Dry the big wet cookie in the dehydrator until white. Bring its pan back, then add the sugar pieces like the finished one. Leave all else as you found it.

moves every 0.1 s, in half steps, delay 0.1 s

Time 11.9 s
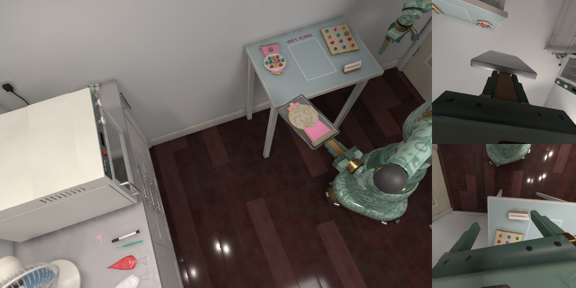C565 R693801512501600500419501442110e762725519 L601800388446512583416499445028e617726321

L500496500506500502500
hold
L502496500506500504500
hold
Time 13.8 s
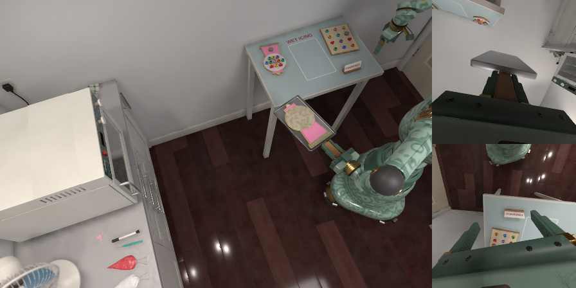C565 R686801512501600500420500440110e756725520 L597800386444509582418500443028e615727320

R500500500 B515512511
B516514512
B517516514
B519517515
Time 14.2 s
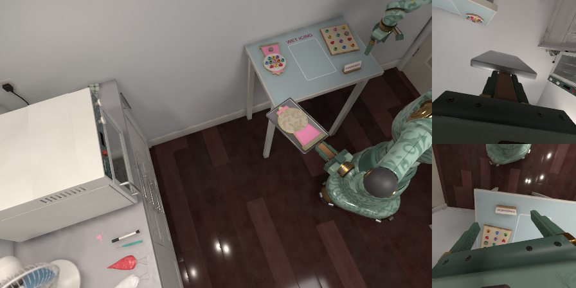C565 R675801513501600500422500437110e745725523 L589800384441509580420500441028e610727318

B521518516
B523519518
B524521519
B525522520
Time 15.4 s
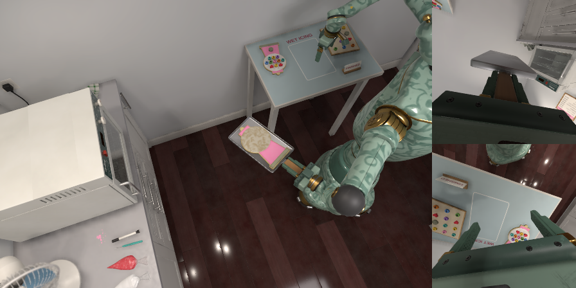C565 R611801508501600500435501424110e680725530 L551800365427509568432500427028e584727305

B534530526
B535531527
B535531528
B535531529
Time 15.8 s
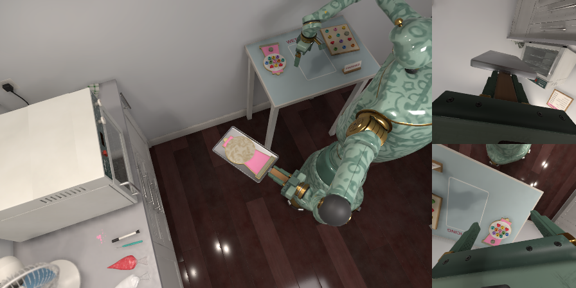C565 R580801501501600500442501419110e644725530 L533800354421509561439500421028e570727296

B535531528
B536531528
B536532528
B536532529
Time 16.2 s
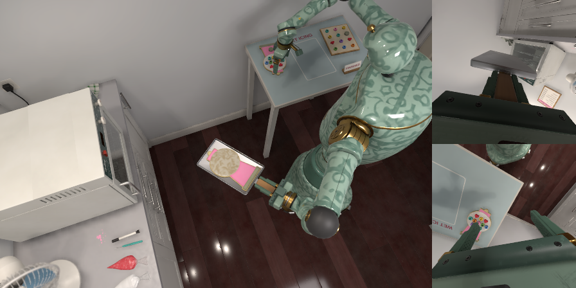C565 R557801494501600500448501415110e621725527 L520800343417509555444500417028e562727289

B536532529
L502496500 B536532529
B535531528
B535531527
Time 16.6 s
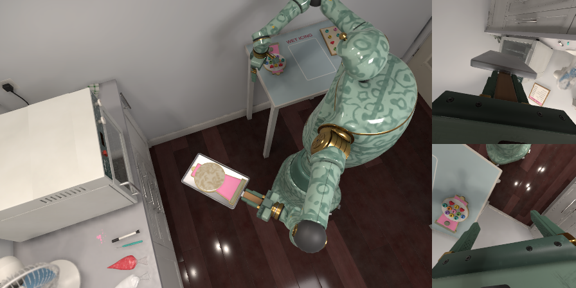C565 R529801483501600500455501411110e591725522 L505800330413509548452500412028e552727280

B535531527
B534530527
B534529527
B533529526
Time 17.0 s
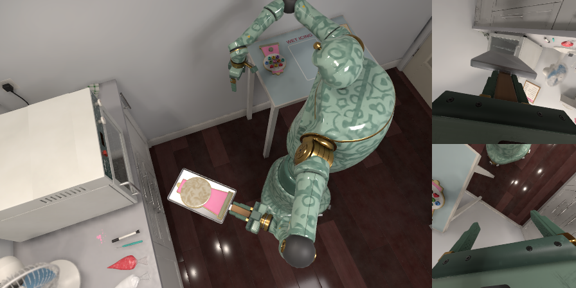C565 R504801471501600500463501407110e563725515 L493800317409509541459500409028e543727270

B532528525
B531527524
B530526523
B528525523
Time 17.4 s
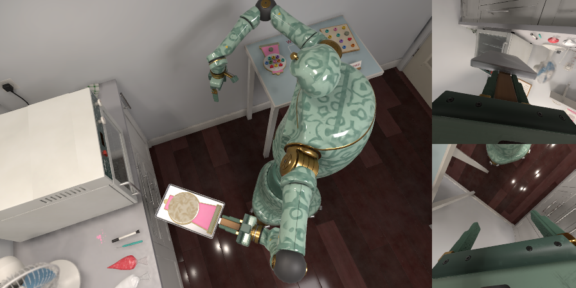C565 R482801458501600500469501405110e537725506 L482800303407509534466500406028e536727260

B528525522
B527523521
B526522520
B524521519
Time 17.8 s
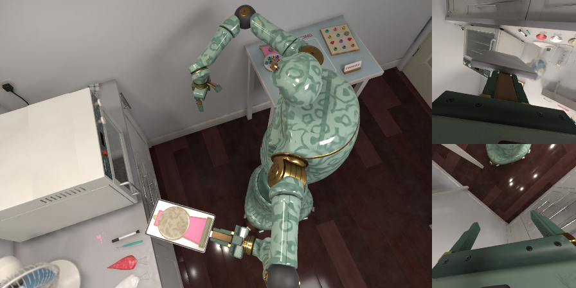C565 R464801446501600500475501403110e515725496 L474800291405509528472500404028e530727252

B522520518
B521518516
B519517515
B518515514
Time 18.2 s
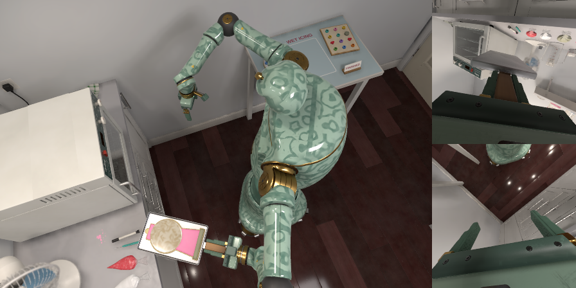C565 R449801434501600501481501402110e495725486 L467800280403509523477500403028e525727242

B516514513
B515512511
B513511510
B511509509
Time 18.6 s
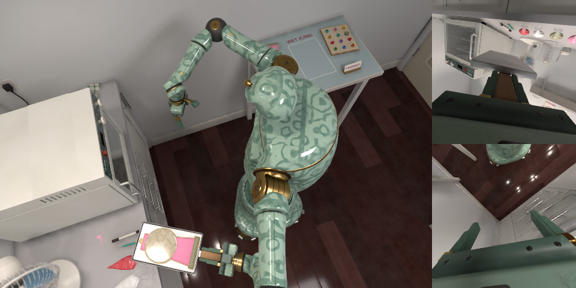C565 R441801427501600501484501401110e486725481 L464800274402509520480500402028e523727239

B509508507
B508507506
B506505504
B504503503
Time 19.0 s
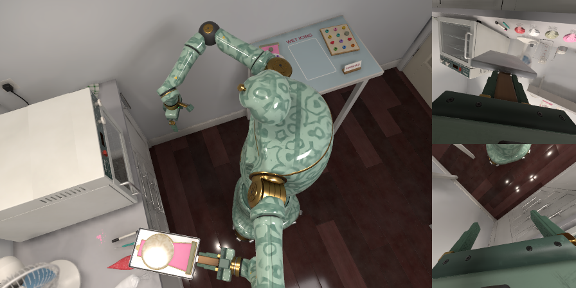C565 R435801422501600501486501401110e478725476 L461800269402509518482500402028e521727235

hold
hold
hold
hold
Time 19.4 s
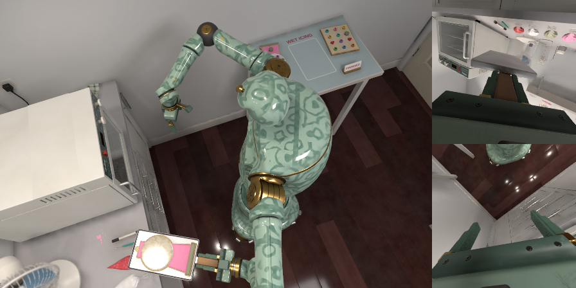C565 R434801421501600500486501401110e477725476 L461800269402509518482500402028e521727234

hold
L500498500
R502500496498502500500
R503502488494506500500
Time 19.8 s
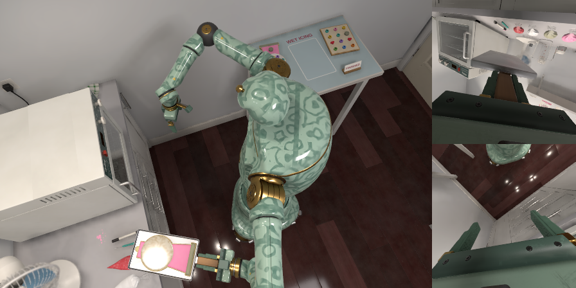C565 R434801421501600500486500401110e477725476 L461800269402509518482500402028e521727234

R506504476490512499500e498506498
R507506466486518497500e496506498
R510506453480522494500e494508496
R511506441477528492500e494516496
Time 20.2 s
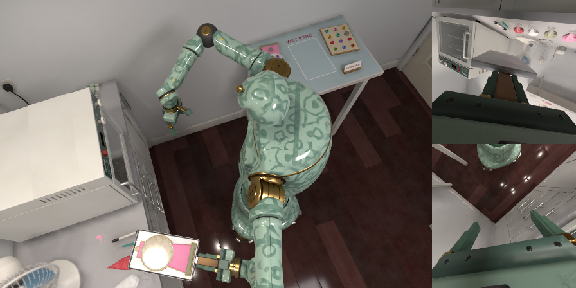C565 R435802416502600492476493403110e477726475 L461800269402509518482500402028e521727234

R514504431473536490500e494518496
R515502421467544485500e494520496
R515498413463548481500e494524496
R516492405460554475500e491528489
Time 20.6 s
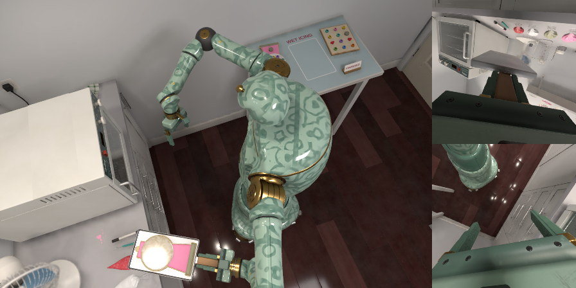C565 R438803400505596471449477417110e475729474 L461800269402509518482500402028e521727234

R514482399457560466500e493530491
R515476397455564460500e493532491
R511468395454568452500e493536489
R506456398453572442500e493538487
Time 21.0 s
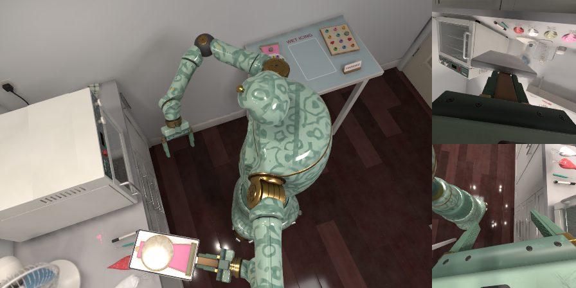C565 R441799379508580441414476455110e473735472 L461800269402509518482500402028e521727234

R498448402451574434500e497540492
R491446411450574426500e497542490
R483442420449572417500e497542488
R474440432447570411500
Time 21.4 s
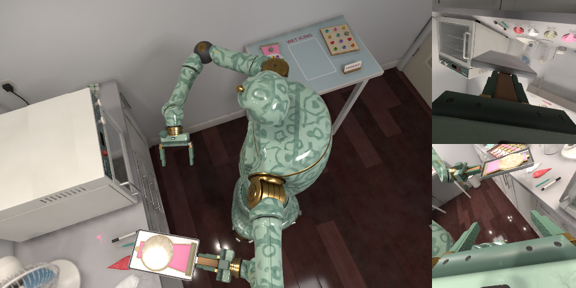C565 R439787357501548412404526514110e472744468 L461800269402509518482500402028e521727234

R465442443448568405500
R455446456446566401500
R450456470444562399500
R447466484444558397500
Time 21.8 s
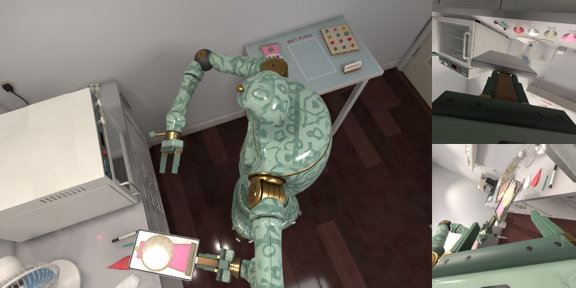C565 R432778348483522404449581528110e471751466 L461800269402509518482500402028e521727234

R444478495444556397500
R444490503446552401500e505540484
R447504510448548405500e505536484
R453512516447546409500e505536484
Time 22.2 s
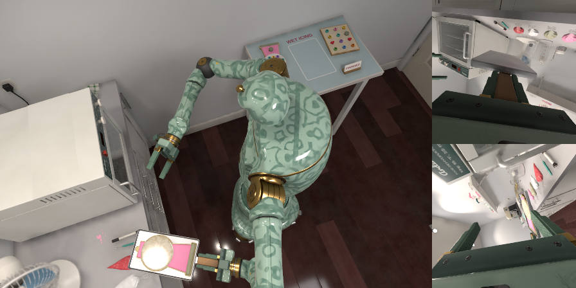C565 R419774347454507412532594491110e472761462 L461800269402509518482500402028e521727234

R458522521449544415500e507536487
R464528521452542422500e507532487
R472532522458538430500e507528487
R478536522461534437500e507526489
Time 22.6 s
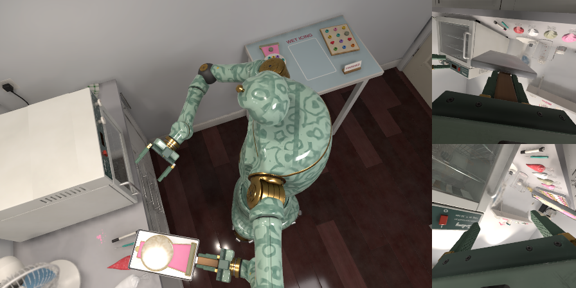C565 R411779350436511424566559453110e473766460 L461800269402509518482500402028e521727234

R484534521464530445500e507522491
R489534517470528453500e507520491
R493530515475524462500e505516490
R497524514481520468500e504512494
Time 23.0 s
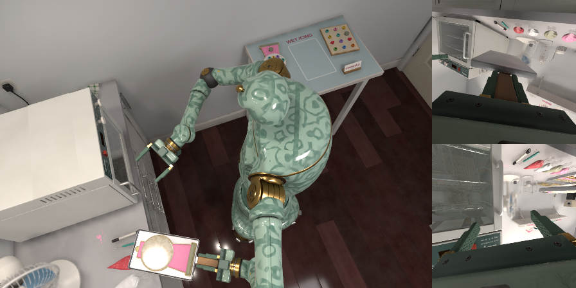C565 R408787354427520435568518429110e475771457 L461800269402509518482500402028e521727234

R499518510486514477500e502508496
R501512506489510485500e502506496
R500506504495506492500e500504498
hold
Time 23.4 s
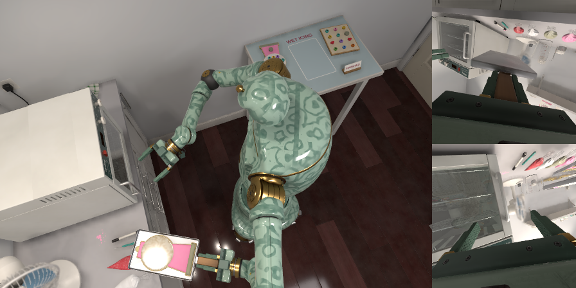C565 R408790356424526440562500421110e476774456 L461800269402509518482500402028e521727234

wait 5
R502498502
hold
hold
R483506483500500502460
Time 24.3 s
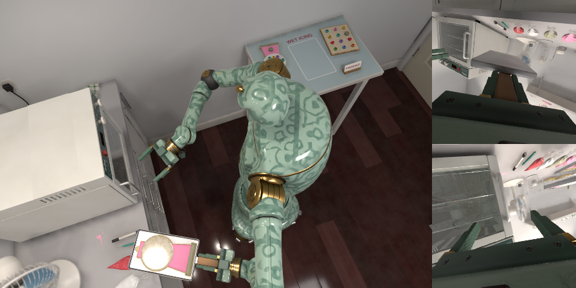C565 R408790356424526440562500421110e476774456 L461800269402509518482500402028e521727235

R465514465500500502460
R454518452500500500460 L500496500
R452518454500500500474
R459514462
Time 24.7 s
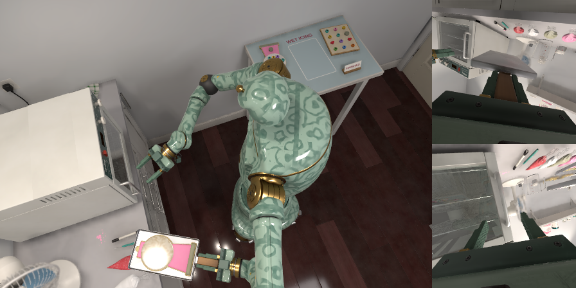C565 R400793349424526440562500421049e473774445 L461800269402509518482500402028e521727234

R466510471
R470508477e491488461
R472508478e491488461
R472508478
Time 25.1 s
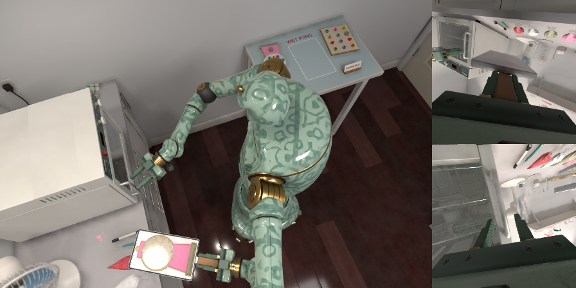C565 R393796343424526440562500421044e471773438 L461800269402509518482500402028e521727235

R476508480
R485504489
hold
hold
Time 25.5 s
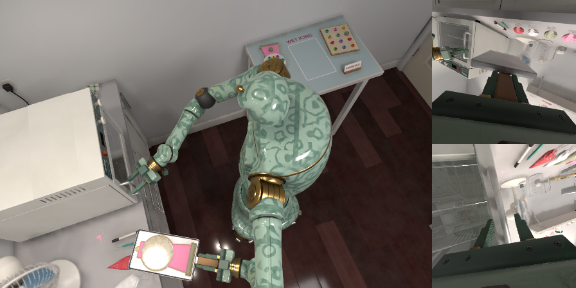C565 R388798339424526440562500421044e470772431 L461800269402509518482500402028e521727234

R502498502500500500460
R502498500500500500460
R500498500500500500461
hold
